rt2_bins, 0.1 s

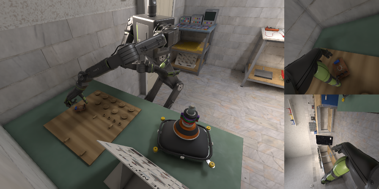R 15 256 244, -93 11 34, -12 80 -59, 96, tips 15 -12 123, 21 106 124, 4 106 125, -13 107 122, -28 104 102. L 659 70 70, 0 0 -100, -95 30 1, 90, tips 14 6 125, 24 -99 126, 7 -99 125, -10 -40 66, -21 -39 60. Base. Camera 629 858 650, -40 -68 -62, -85 53 -3

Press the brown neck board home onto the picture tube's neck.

0 128 128 128 128 128 128 0 128 128 128 128 128 128 128 128 128 128 128 128 128 128 128 128 126 123 128 128 128 39 128 128 128 128 128 128 128 128 128 128 128 128 128 128 128 128 128 128
